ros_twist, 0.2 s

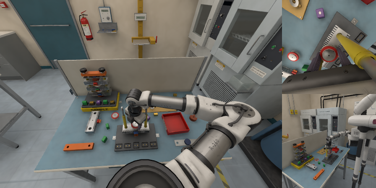R 568 69 96, 1 1 -100, -59 -81 -2, 52. Base. Camera 252 8 646, 72 7 -69, 9 -100 0

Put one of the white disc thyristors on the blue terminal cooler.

twist: {linear: {x: 0.000, y: 0.001, z: -0.025}, angular: {x: 0.00, y: 0.00, z: 0.00}}
gripper: {position: 0.040}
cmd_vel: {linear: {x: 0.000, y: 0.000}, angular: {z: 0.00}}
